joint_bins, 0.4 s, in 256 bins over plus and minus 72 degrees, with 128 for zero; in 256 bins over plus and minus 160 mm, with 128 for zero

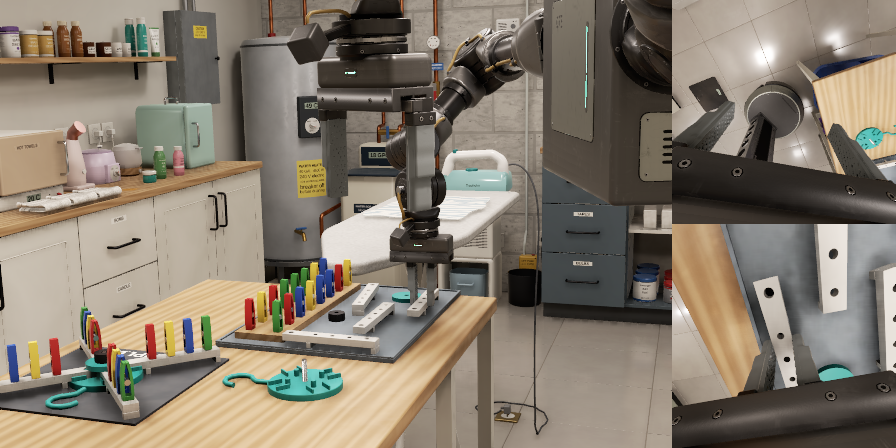R joints 82 82 -125 116 -51 -18 -134, 285 -509 33, 0 0 -100, 95 -31 0, 21. L joints 137 48 -120 136 -73 25 -150, 383 311 355, 0 0 -100, 60 -80 0, 110. Torso joints 838. Base. Camera 400 1124 469, 2 -98 -17, -100 -2 -3

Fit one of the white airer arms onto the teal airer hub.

136 130 134 136 112 129 134 1 128 128 128 128 128 128 128 255 128 128 128 128
